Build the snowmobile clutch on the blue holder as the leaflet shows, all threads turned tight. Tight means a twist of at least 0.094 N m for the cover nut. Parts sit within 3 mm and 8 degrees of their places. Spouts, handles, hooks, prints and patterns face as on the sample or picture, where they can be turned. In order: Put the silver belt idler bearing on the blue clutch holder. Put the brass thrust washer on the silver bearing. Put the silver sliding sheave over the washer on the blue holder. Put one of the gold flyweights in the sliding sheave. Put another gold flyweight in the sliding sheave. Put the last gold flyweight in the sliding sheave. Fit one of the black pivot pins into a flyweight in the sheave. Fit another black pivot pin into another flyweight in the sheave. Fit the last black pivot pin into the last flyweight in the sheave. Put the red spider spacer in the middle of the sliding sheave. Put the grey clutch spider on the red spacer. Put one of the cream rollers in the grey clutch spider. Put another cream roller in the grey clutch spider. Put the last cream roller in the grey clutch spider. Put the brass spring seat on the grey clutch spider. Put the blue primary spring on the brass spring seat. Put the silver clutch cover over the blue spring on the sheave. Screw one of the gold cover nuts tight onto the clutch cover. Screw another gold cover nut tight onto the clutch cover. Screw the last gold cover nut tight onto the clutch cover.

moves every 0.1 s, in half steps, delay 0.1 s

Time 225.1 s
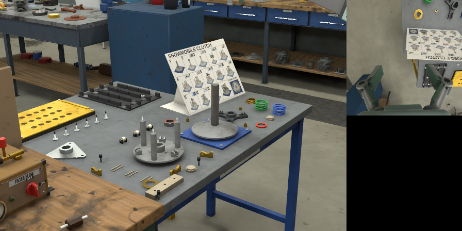C522 R579595849500600500438500422096e596546832

hold
B500502500
B500507500
B500515500
B500524500
B500532500
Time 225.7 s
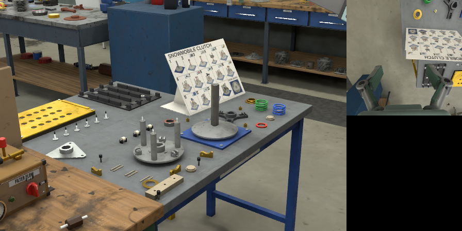C522 R578595847500600500438500422096e594546830

B500539500
B500545500
B500551500
B500557500
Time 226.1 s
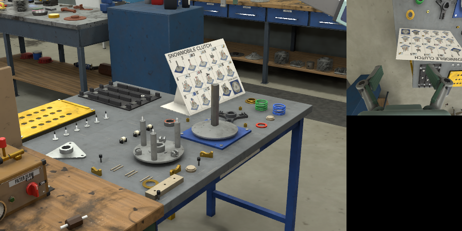C522 R568595835500600500438500422096e585546818

B500563500
B500567500
B500570500
B500573500
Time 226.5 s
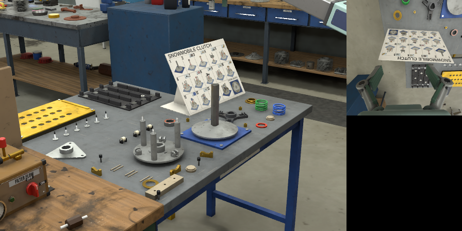C522 R553595816500600500438500422096e569546798

B500575500
B500577501
B500577501
B500576500
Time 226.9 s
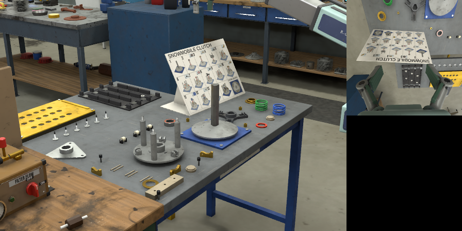C522 R534595792500600500438500422096e550546774

B500574500
B500572500
B501569500
B501566500
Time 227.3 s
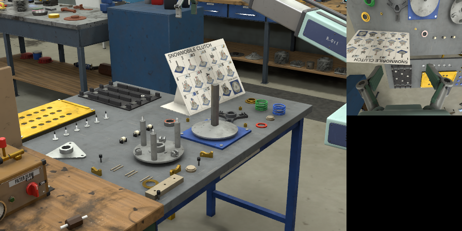C522 R515595768500600500438500422096e531546750

B500561500
B499556500
B500550500
B501543500
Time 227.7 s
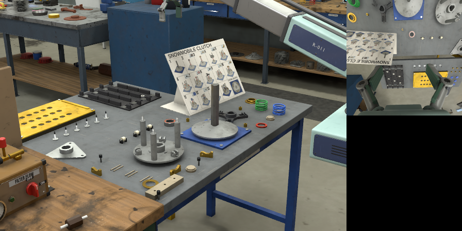C522 R499595747500600500438500422096e515546730

B500536500
B500529500
B500522500
B500514500
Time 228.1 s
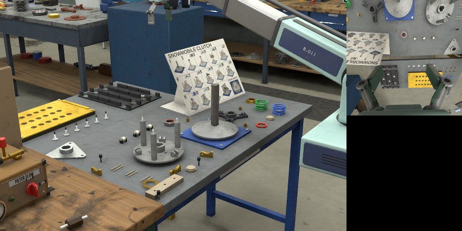C522 R489595735500600500438500422096e505546718

hold
hold
hold
hold
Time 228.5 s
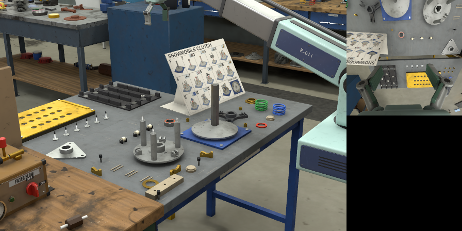C522 R487595733500600500438500422096e503546715

hold
hold
hold
R502512499503494498470
R503526498505486494500
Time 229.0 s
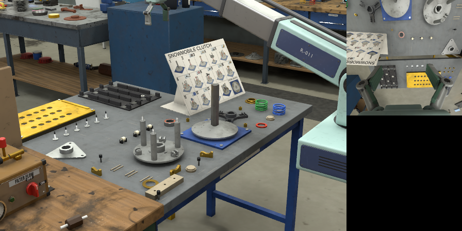C522 R487595733500600500438500422096e503546716

R506550498510474487500
R508570497513464480500
R511596494516452472500
R512618493519442465500
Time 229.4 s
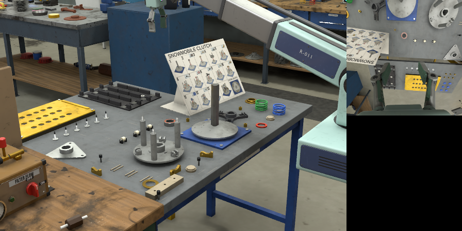C522 R487601733505600504447506416066e501551713

R517636492519432455500
R518648491518426448500
R518654491516422442500
R518656491511424439500
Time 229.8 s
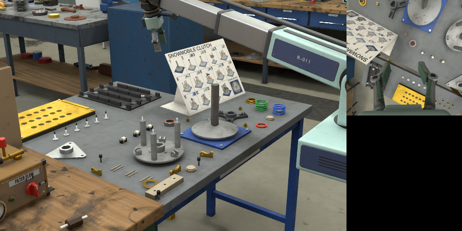C522 R490621731522596518481523405066e495571704

R517658489507426434500
R519656488503430432500
R517648489499436433500
R515636491495444435500
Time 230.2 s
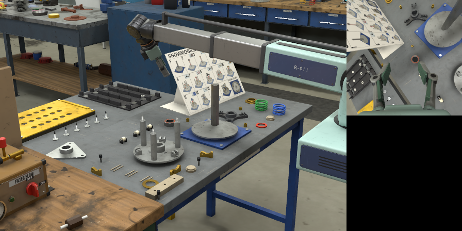C522 R493646730542583536529526408066e488599694

R514616492496454442500
R511598494495462451500
R508572494496472462500
R506552495496482472500
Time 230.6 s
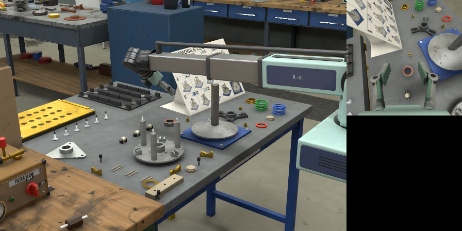C522 R495665729555568549559509420066e484624686

R503530498498490484500
hold
hold
R500502500
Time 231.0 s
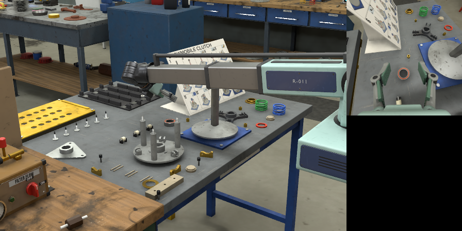C522 R496672728559561552566500425066e482633684

hold
hold
R501516502
R501534504
R502556509
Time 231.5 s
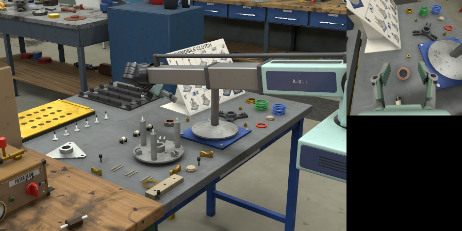C522 R496673728559562552566500425066e482634684

R501570512
R503578513
R503582513
R503580510
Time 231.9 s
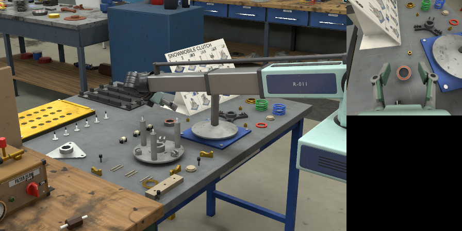C522 R496684730559561552566500425066e482643685

R502576506
R501566504
R500558503
R500546500
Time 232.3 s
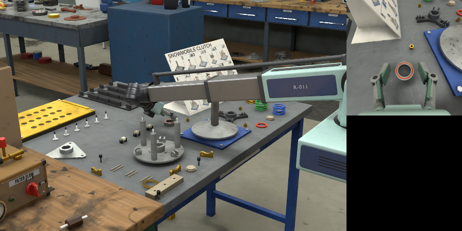C522 R496695731559561552566500425066e482653687

R500534500
hold
R500510500
hold
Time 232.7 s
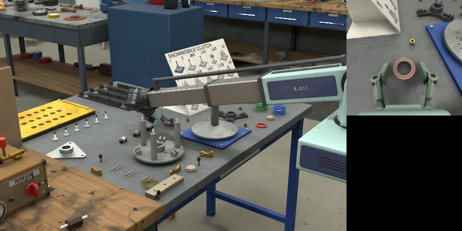C522 R496700731559561552566500425066e482659687

hold
hold
R500500500500500500473
hold
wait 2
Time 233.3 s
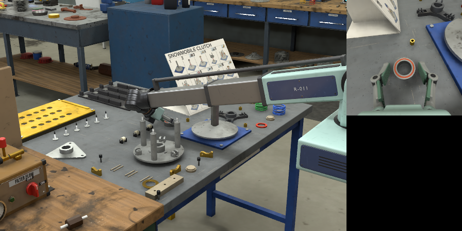C522 R496701731559562552566500425062e482659687

hold
hold
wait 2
R500480500
R500458500
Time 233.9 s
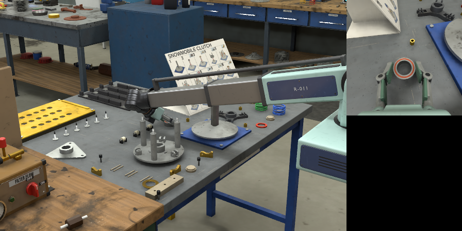C522 R496701731559562552566500425051e482659687

R500424500
R502400499
R502380499
R506372495
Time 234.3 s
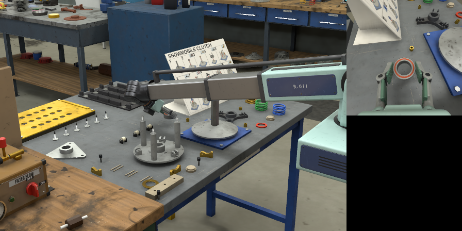C522 R496689731559562552566500425051e482651687

R522376486
R542388475
R568396460
R590400446
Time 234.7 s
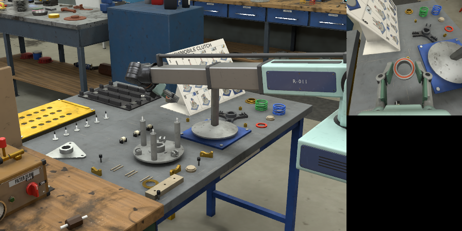C522 R500671729559562552566500425051e485634685

R608402434
R618404427
R625408423
R627414422
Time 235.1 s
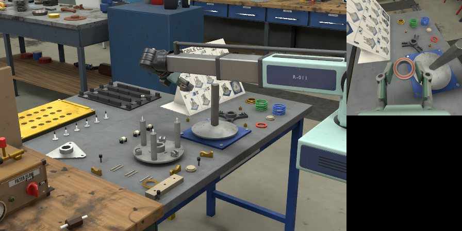C522 R516655719559562552566501425051e500620676

R625428423
R615444429
R594468442
R571486458
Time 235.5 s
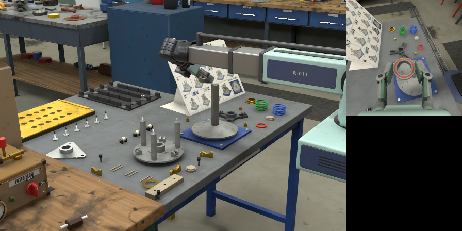C522 R535644707559562553566501425051e520609664

R543498474
hold
hold
hold
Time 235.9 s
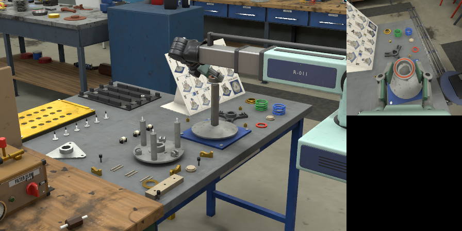C522 R542643703559562552566500425051e529608658

hold
R500508500
R499516498
R499522498
R499526498
R500532500
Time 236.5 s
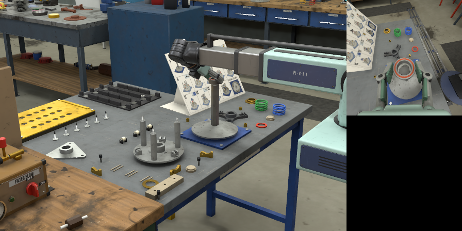C522 R542645703559561552566500425051e529610658

R500544500
R500564500
R500584500
R500598500
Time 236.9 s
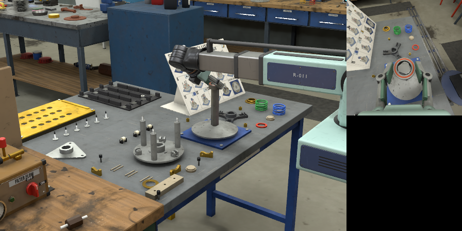C522 R542652703559561552566500425051e528615658

R499606498
R499610498
R499610498
R500608500
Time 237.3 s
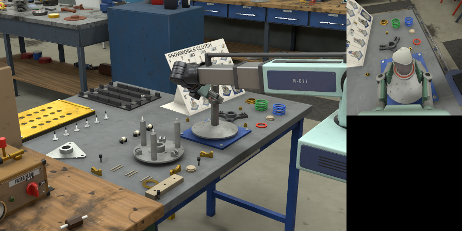C522 R542668703559561553566500425051e528629658

R500600500
R502582499
R500562500
R500542500
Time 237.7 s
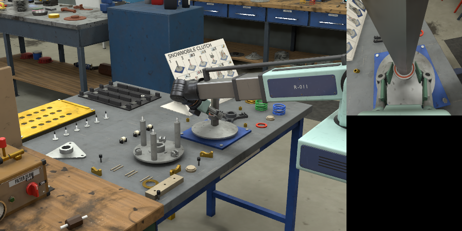C522 R542684703559561553566500425051e528643658

R500530500
hold
hold
hold
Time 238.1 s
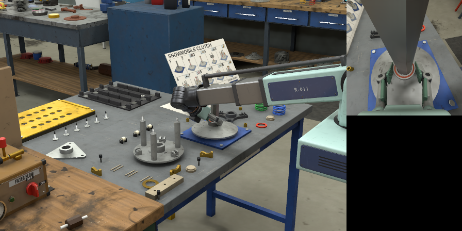C522 R542690703559561552566500425051e528648658

hold
R500500500499500498519
hold
hold
R499500498500500500500
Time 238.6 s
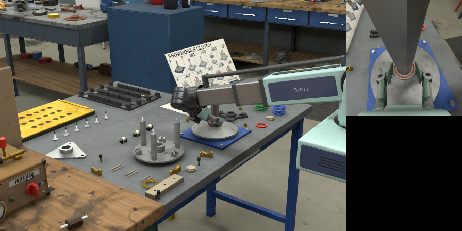C522 R542690703559561552566500425057e528648659

hold
hold
R499500498
R490490490
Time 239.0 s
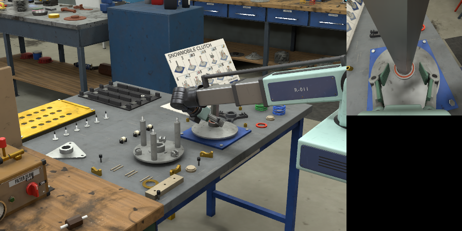C522 R542690703559561552566500425070e527648658

R480478478498498501500
R471472459495494504500
R469474440491486505500
R472482418485476507500
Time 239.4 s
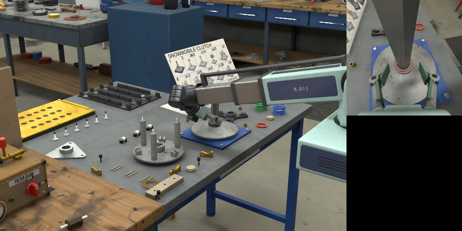C522 R539687699558563552567500426070e526646656

R474492398479464509500
R472498375474452512500
R467500359471440515500
R457502349474432515500
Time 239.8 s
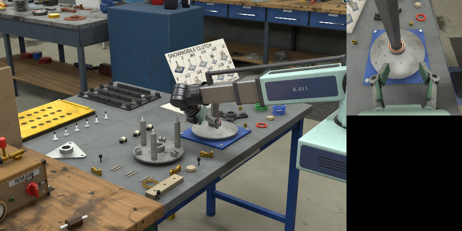C522 R535686683544571555581496441070e529640642

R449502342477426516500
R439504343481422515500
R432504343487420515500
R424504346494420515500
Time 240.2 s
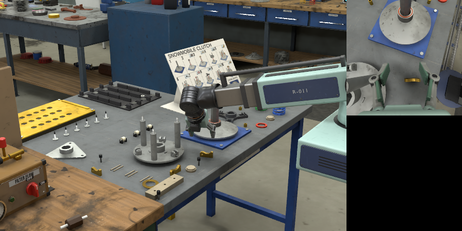C522 R527686659516580557597497477070e539635619

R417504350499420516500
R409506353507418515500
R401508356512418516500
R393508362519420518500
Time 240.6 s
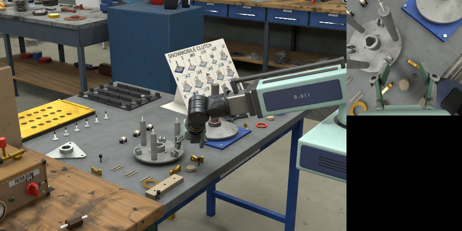C522 R514687636485580558598505520070e546634599

R387508367525424519500
R387508377531428517500
R389508386532436516500
R400508403531446514500
